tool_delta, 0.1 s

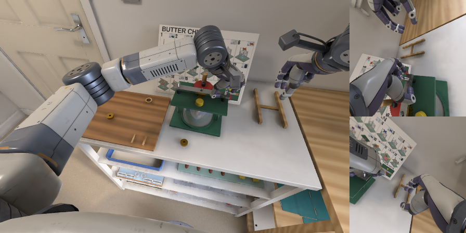R 317 299 348, 0 100 0, 28 0 96, 36, tips 15 22 124, 23 72 126, 6 72 125, -10 41 66, -21 39 59. L 177 373 406, -4 99 12, -93 0 -36, 29, tips 16 -16 107, 16 -77 108, 6 -44 74, -10 -40 66, -21 -39 60. Base. Head 12 51. Camera 532, 0 77 64, 100 0 0

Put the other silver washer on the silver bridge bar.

R500500500500500500501t500500500i500500500m500500500r500500500l500500499 L499500493500500500499t500500500i500500500m500500500r500500500l500500500 B500500500
